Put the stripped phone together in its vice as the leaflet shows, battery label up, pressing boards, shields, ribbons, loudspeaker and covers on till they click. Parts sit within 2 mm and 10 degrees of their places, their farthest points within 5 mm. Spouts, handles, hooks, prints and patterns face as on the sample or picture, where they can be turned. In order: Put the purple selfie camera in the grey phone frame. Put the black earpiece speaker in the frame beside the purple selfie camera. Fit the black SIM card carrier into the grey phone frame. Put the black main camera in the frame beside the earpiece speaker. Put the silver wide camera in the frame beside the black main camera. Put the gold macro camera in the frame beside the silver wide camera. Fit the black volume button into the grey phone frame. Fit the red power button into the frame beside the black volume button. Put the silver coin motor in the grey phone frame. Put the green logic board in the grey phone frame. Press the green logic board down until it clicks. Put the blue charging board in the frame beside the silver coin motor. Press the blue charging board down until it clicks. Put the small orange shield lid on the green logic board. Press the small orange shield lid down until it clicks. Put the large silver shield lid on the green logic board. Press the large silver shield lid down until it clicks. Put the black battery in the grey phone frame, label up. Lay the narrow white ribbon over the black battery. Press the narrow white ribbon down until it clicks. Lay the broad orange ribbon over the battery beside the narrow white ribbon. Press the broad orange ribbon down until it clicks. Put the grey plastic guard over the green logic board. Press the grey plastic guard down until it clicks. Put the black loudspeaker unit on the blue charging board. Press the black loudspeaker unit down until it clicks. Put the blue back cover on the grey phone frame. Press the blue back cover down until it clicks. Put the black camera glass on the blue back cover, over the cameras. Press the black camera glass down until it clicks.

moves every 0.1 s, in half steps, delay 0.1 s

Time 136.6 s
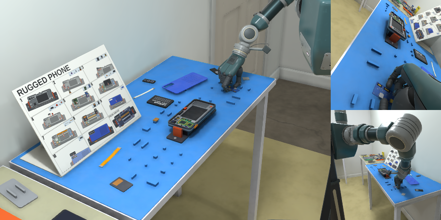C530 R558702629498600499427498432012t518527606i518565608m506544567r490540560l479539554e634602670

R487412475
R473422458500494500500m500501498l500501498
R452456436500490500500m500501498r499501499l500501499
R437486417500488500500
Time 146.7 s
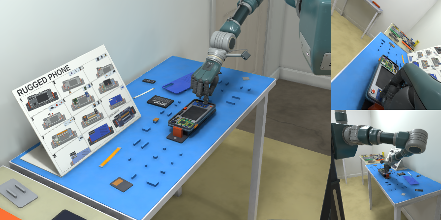C530 R530687582487597481445477420000t521544580i517547624m506544574r490540566l478539560e593610670

hold
R501506494
hold
R501506494
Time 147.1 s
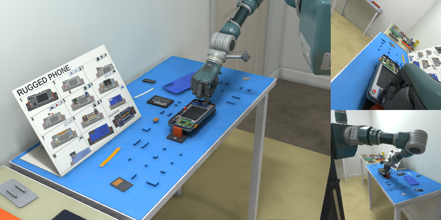C530 R530688581486597481445476420000t521544580i518545623m506544574r490540566l478539560e592611670

Ri499506502
R502496496e500490503
R503478498
R500472497i499503501
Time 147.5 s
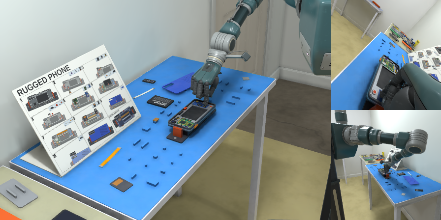C530 R530687581487597481445477420000t521544580i517548625m506544574r490540566l478539560e591611670

R500484497i499500500
R500496497i500499500
hold
hold
R489506508
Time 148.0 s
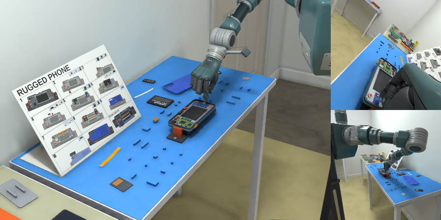C530 R530684581487597481445477420000t521544580i517548625m506544574r490540566l478539560e592609670

R477510516
R479514515
R489520508
R495520503
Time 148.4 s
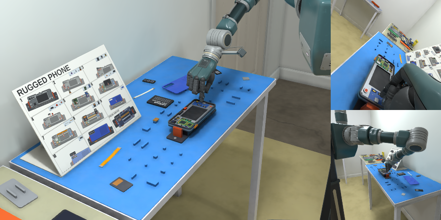C530 R526685584487597481445477420000t521544580i517548624m506544574r490540566l478539560e591608670

R500516500
R504510499
hold
R507508500
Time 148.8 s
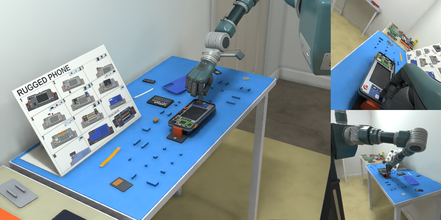C530 R525688585486597481445476420000t521544580i517548624m506544574r490540566l478539560e590609670

R507508500
R507508500
R507504500
R506490498
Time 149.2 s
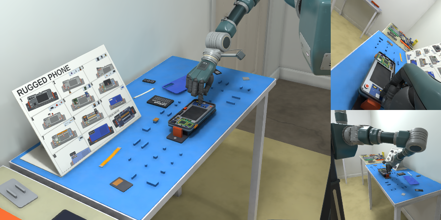C530 R526688585486597481445476420000t521544580i517549625m506544574r490540566l478539560e591609670

R503474498i500498499
R500476497
hold
R500500497i500499500
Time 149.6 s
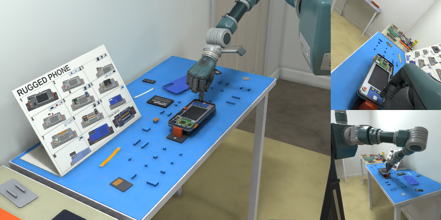C530 R526684585487597481445477420000t521544580i517547624m506544574r490540566l478539560e592607671

hold
R499500498i500500501
R486504505
R474508511
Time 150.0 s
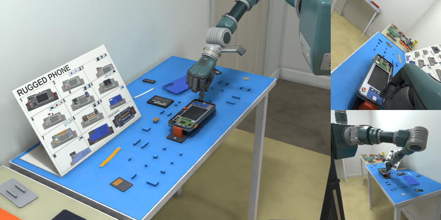C530 R526684585487597481445477420000t521544580i517547624m506544574r490540566l478539560e592607671

R477514509
R486518505
R496520501e489498498
R499516498
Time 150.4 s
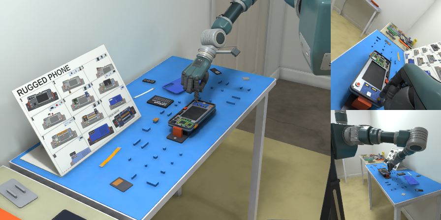C530 R522686587487597481445477420000t521544580i517547624m506544574r490540566l478539560e590608670

R502510499
R504508502
R505506504
Ri500501500
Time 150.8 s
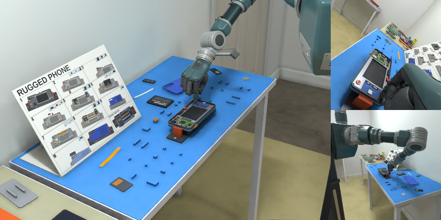C530 R521688587487597481445477420000t521544580i517547624m506544574r490540566l478539560e588608669

R506506501
R504504499
R503488500
R503472500
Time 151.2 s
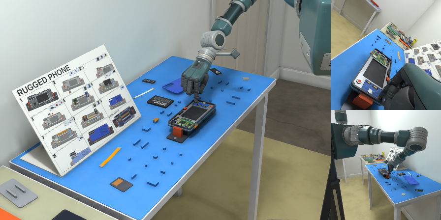C530 R522688588486597481445476420000t521544580i518547624m506544574r490540566l478539560e589608670

R502476499i499501500
R502490496i500501500
Ri500501500
Ri500501500
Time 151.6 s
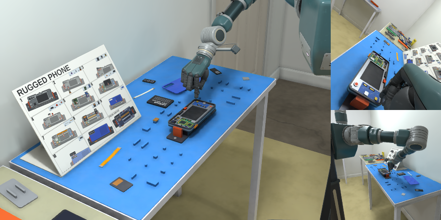C530 R522684588487597481445477420000t521544580i518545624m506544574r490540566l478539560e591607670

hold
Ri499503501
R508504494
R520508486i500502501
R525514483
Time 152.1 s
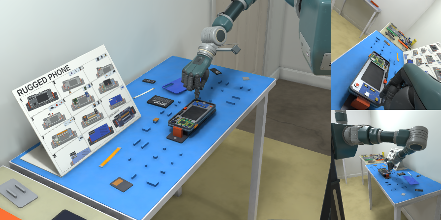C530 R523684587487597481445477420000t521544580i517546624m506544574r490540566l478539560e591607670

R520520486i500502501
R511522492
R507522495
R503524498
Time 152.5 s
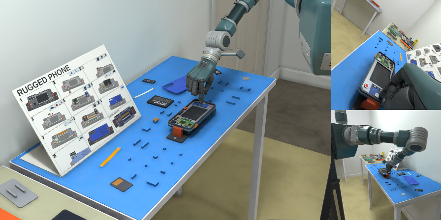C530 R526688585487597481445477420000t521544580i518547624m506544574r490540566l478539560e591608670

R502532499
R503540500i499502501
R507548503i499503501
R508552504
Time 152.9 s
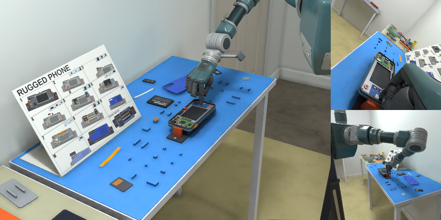C530 R525688584485597479446474420000t521544580i518543623m506544574r490540566l478539560e590609670

Ri499506502
R497504500500500500500
Ri498508503
Ri499506502
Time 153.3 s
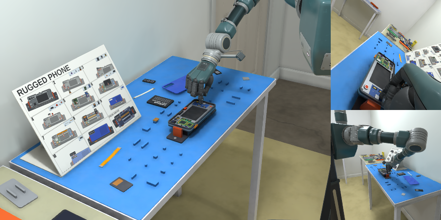C530 R525688584484596479446474420000t521544580i518546624m506544574r490540566l478539560e590609670

R503506498
hold
R502504499
R502502499
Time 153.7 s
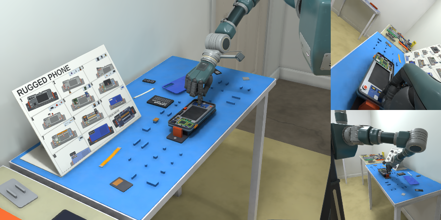C530 R524688584484596479446473420000t521544580i518545624m506544574r490540566l478539560e590609670

R503498500502500499500i499505502
R508484501504500495500
R512474504505500494500
R510480503i500501500
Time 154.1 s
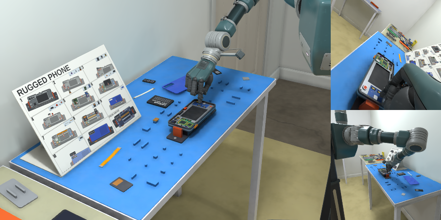C530 R525686585486597480445476420000t521544580i517549625m506544574r490540566l478539560e591608670

Ri500499500
hold
hold
Ri500501500
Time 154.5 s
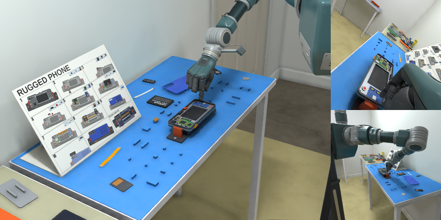C530 R526684585487597481445477420000t521544580i517548624m506544574r490540566l478539560e592607671

Rt500500510i499510503
Rt498490531i498530504
Rt495465542i498545501l501500500
Rt494447530i499542497
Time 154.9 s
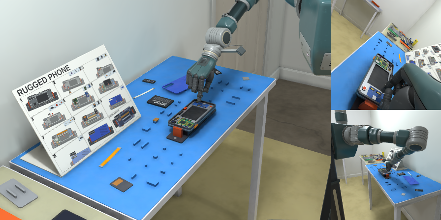C530 R526684585487597481445477420000t520540603i516566628m506544574r490540566l478539560e592607671

Rt497459513i500532495
Rt499477500
Rt500491498
hold
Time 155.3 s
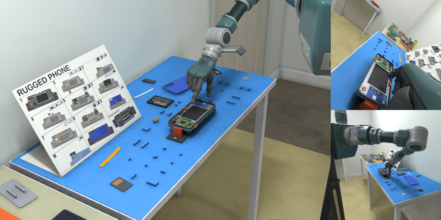C530 R526684585487597481445477420068t515491624i515604624m506544574r490540566l478539560e592607671

hold
R487480492502500499500t500506501i500498501
R471460486503500498500t500512501i500492501
R445466478505500497500t500514500i500488501
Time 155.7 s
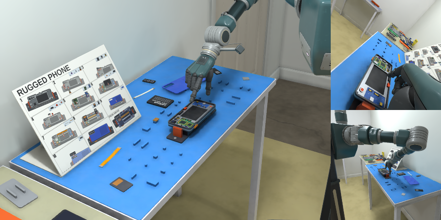C530 R524681585488598482445478419066t515492624i515603625m506544574r490540566l478539560e592607670

R427488473508500494500t500512495i500488498e421492475
R416500468510500493500t500511488i500488490e407490465
R416502468511502495500t500512484i500487483
R418500470511502495500t501510488i501489486
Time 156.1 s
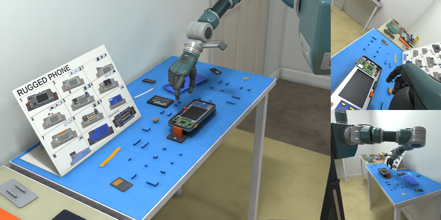C530 R509678579492599488444485418039t516510616i515584619m506544574r490540566l478539560e577605666

R419502472509500496500t501512493i501490492
R422510472508500494500t501510497i501490498
R431526475508500494500t500505499i500495500
R450550481t500501500i501495500e450516457
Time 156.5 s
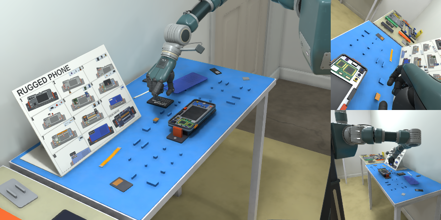C530 R492680574497600494443493418019t517524606i517570608m506544574r490540566l478539560e560606656

R473572490503500500500t500499500i501496500e467528467
R489574495
R498564497t500503500
R499540498
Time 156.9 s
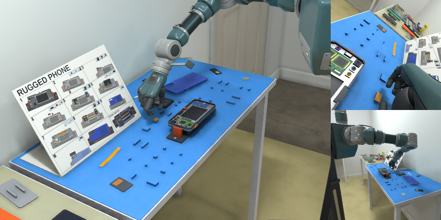C530 R486693572498600496443495418017t517523606i518566608m506544574r490540566l478539560e552611648

Rt500503499i500497499r500500499l501500499
Rt500501500i499500500r499500500l501500500
Rt500501499i500498499
Rt501501500i500501500r500500501
hold
R502504499t500500501
R503508498501502502500
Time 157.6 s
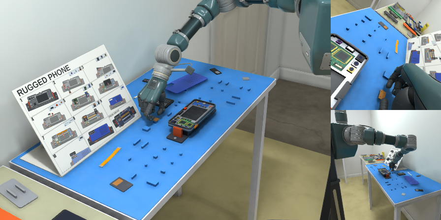C530 R486697572497600496443495418012t518528606i518565607m506544574r490540566l479539560e552614647

R503514498
R503516498
R502514499
hold
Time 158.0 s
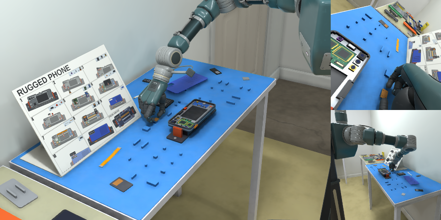C530 R486699572497600496442495418012t517528607i518566607m506544574r490540566l479539560e552615647

hold
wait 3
Rt500505500i500496501
hold
Ri500495500
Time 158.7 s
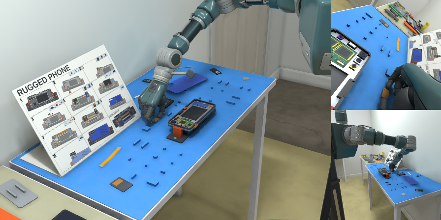C530 R486700572497600496442495418009t517530607i518564608m506544574r490540566l479539560e552616646

Rt500502500i501494500
Rt500498499i500498499
Rt501501498i501496497m500500498r500500498l500500498
Rt501503498i501495497m500500497r500500497
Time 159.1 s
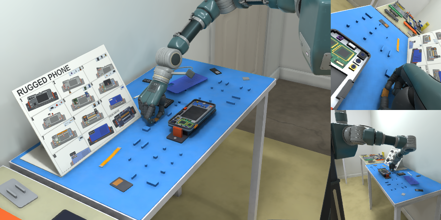C530 R486699572497600496442495418007t517531606i518562609m506544574r490540566l479539560e551615646

Rt500503499i501495497m500500497r500500497l501500497
Rt500503499i501494497m500500497r500500497
Rm500500497r500500497l501501497
Ri501494498m500500497r500500497
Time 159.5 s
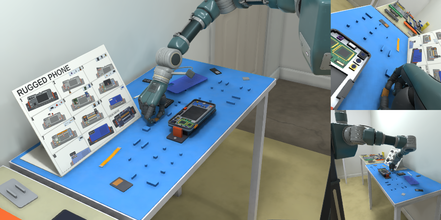C530 R486699572497600496442495418006t518532606i518562608m506544570r490540562l479539557e551615646

Rm500500497r500500497l500500498
Rm500500497r500500497l500500498
R502484499
R503454498t500504498m500500497r500501498l500501498
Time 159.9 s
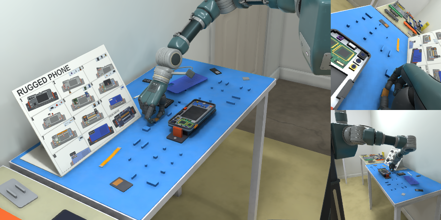C530 R486699572497600496442495418006t518532606i518562608m506544566r491540559l479540554e552615646

R515432487e509458516
R534430471e509452516
R558448454m500501499r499501499l500501499e503460508
R576476441e503486505
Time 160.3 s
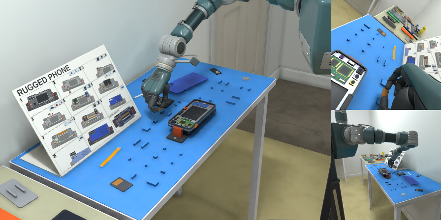C530 R491686569496600496442495418006t518532606i518561608m506544563r491541557l479540552e553608649

R585494433499502498500
R588500431r500501499l500501499
R578512440
R555532456
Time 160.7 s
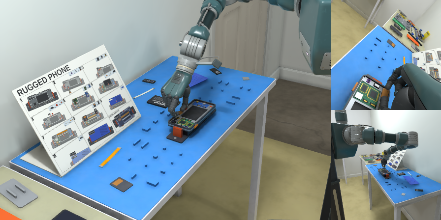C530 R508684555497600496442495419006t518532606i518561608m506545563r490542556l478542551e553609649

R532536475
hold
R505506497
R500502497
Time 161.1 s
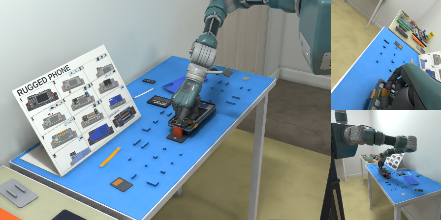C530 R514689551497600496442495419006t518532606i518561608m506545563r490542556l478542551e553616648

hold
hold
R502504499503500500500
R503506498
R503508498
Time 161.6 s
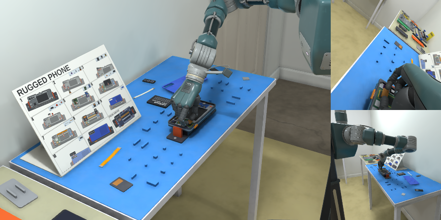C530 R514690551497600496442495419006t518532606i518561608m506545563r490542556l478542551e553616648

R502506499
R502506499
hold
hold
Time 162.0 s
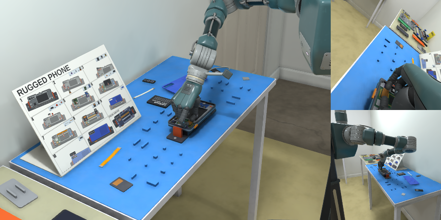C530 R514691551497600497442496419006t518532606i518561608m506545563r490542556l478542551e553617647

hold
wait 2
R502504499
hold
hold
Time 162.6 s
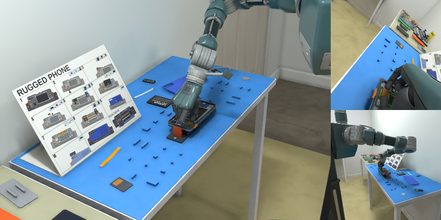C530 R514691551497600496442495419007t518532606i518561608m506545563r490542556l478542551e553617647

Rt500502499i500497499
Rt499500500i500499500
Rt500499500i500501500
Rt500498500i500502500
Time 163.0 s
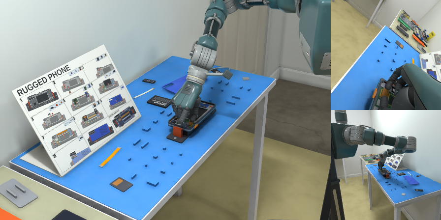C530 R514691551497600496442495419007t518531607i518561608m506545563r490542556l478542551e553617647

Rt500497500i500503500
Rt500498500
R502502499i499503501
Ri499503501
R502492499497500502500
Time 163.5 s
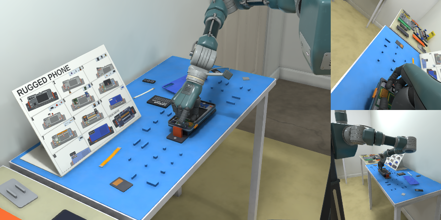C530 R514691551497600497442496419010t518529606i518563607m506545563r490542556l478542551e553617647

R503472500492500506500i500503501
R505462504485500510500i500501500m500499503r500499502l500499501
R507466507479500515500m500499506r500497503l501497503
R509480509479500515500i500499500m500500506r500499506l500499504
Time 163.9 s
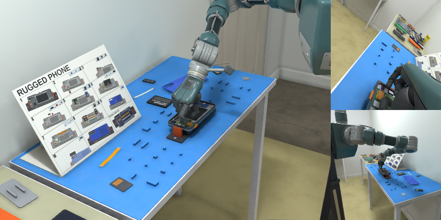C530 R514686551493599491442488419012t518529607i518566608m506544563r490542556l478542551e556616651

Rm500500506r500499504l500499503
Ri500499500m500500505r500500503l501499505
Rm500500504r500500502
Rr500500502l501500504
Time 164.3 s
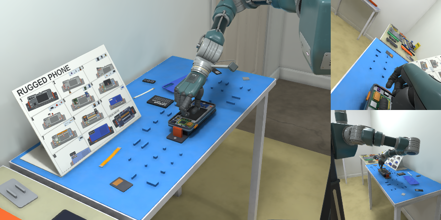C530 R515683552487597481443477421011t518528607i518565608m506544572r490540562l478539556e563619655

Rt503502501i500503501m500500502l500500502
Rt525515502i498519508m499500514r500498507l500500502
Rt542532495i499548507m498528546r498507535l499500516
Rt542548481i504562494m498580544r494550555l492521540
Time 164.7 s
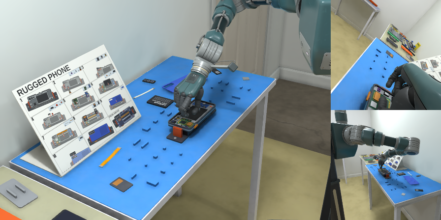C530 R515683552487597481443477421010t526532609i517571612m506543578r490539565l479539560e563619655

Rt520554470i508549485m499600513r489595532l483564536
Rt498545471i508525486m500574485r491590499l482577510
Rt490526481i506510492r500550481l488555488
Rt493508494i502500500m500507495l497520488
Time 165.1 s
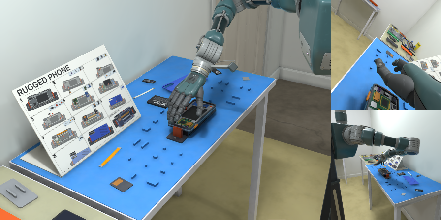C530 R515683552487597481443477421031t568593581i523636604m504640613r480625614l463597603e562619655

Rt498493506i495478517m500479513r503494504l499503497
Rt494478513i491446527m500431515r503454517l502479511
Rt483465513i494421519m501404480r506413496l510443508
Rt470458502i498433505m502426454r507417459l517427478
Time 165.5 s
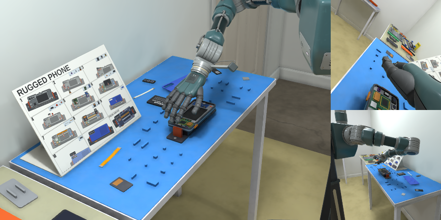C530 R515683552487597481443477421008t558593582i519615620m504617624r483622614l460611595e562619655

Rt471465494i500463497m501469456r505454451l514449461
Rt482479495i500489497l509482467
Ri500497499m501499493
Rt496498497r500500494l501499494
